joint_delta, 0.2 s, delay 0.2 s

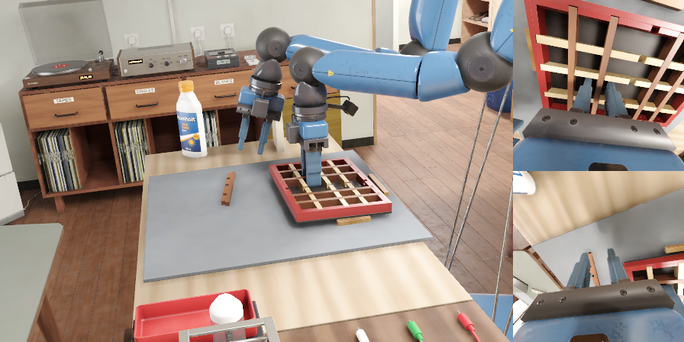R joints 15 4 104 0 -91 -83, 505 -330 68, 28 -8 -96, -88 36 -29, 33. L joints -49 28 66 -3 -93 38, 435 -172 34, 4 2 -100, 18 98 3, 27. Torso joints 608. Base. Camera 884 856 499, -29 -88 -37, -94 34 -8

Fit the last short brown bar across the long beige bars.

R472556426492468527500 L521482575526465487500 B500500500
